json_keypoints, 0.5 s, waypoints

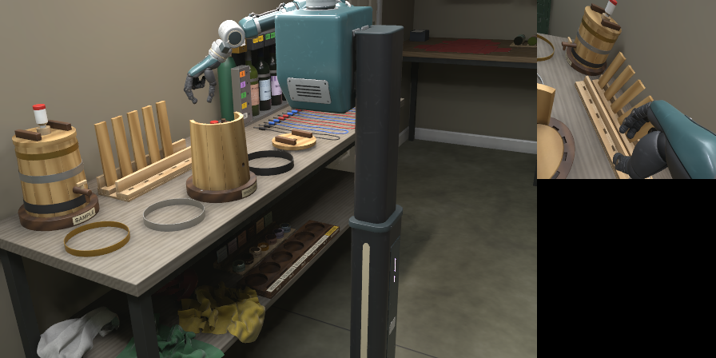R 551 -171 258, 0 2 -100, 85 53 2, 30, tips 15 24 124, 24 69 126, 6 69 125, -10 41 65, -21 39 59. Base. Camera -526 1222 676, 48 -79 -37, -86 -50 -4
{"arm": {"points": [550.2, -173.4, 378.1, 529.7, -183.9, 257.8, 571.9, -157.7, 258.6], "thumb": [15.0, 24.2, 124.3], "index": [23.7, 69.0, 125.6], "middle": [6.0, 68.9, 125.3], "ring": [-10.2, 40.7, 65.1], "little": [-21.3, 38.9, 59.0]}, "base": [0.0, 0.0, 0.000]}

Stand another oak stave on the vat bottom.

{"arm": {"points": [747.3, -195.3, 373.6, 724.5, -194.4, 253.1, 774.5, -194.8, 254.1], "thumb": [14.5, 24.0, 124.3], "index": [23.7, 68.6, 125.6], "middle": [6.0, 68.5, 125.3], "ring": [-10.3, 40.8, 66.3], "little": [-20.7, 38.8, 59.6]}, "base": [-0.3, 0.1, 0.000]}
